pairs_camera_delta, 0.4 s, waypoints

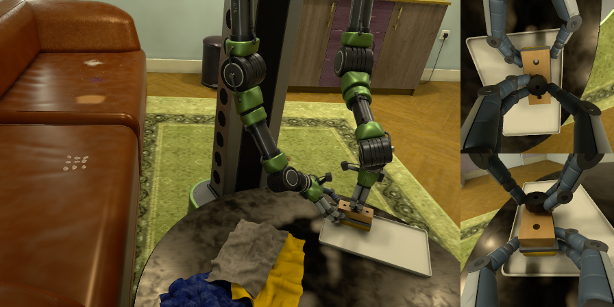R 355 184 1222, 78 62 8, -30 48 -82, 50, tips 0 -33 145, 12 32 146, -12 36 147. L 402 155 1181, -10 84 53, 51 -41 75, 25, tips 0 24 145, 12 -19 147, -12 -18 146. Base. Camera 1284, 9 -84 -53

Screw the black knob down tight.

R: position x=+1 y=+0 z=+0 rotation rx=+0.2 ry=-0.1 rz=+0.0 grip=-15 thumb thumb_x=+0 thumb_y=+12 thumb_z=-2 index index_x=+0 index_y=-8 index_z=-2 middle middle_x=+0 middle_y=-14 middle_z=-3 | L: position x=+0 y=-1 z=+0 rotation rx=-2.3 ry=+21.3 rz=+12.5 grip=-15 thumb thumb_x=+0 thumb_y=-12 thumb_z=-3 index index_x=+0 index_y=+10 index_z=-3 middle middle_x=+0 middle_y=+9 middle_z=-3 | base forward=+0 left=+0 turn_left=+0.0
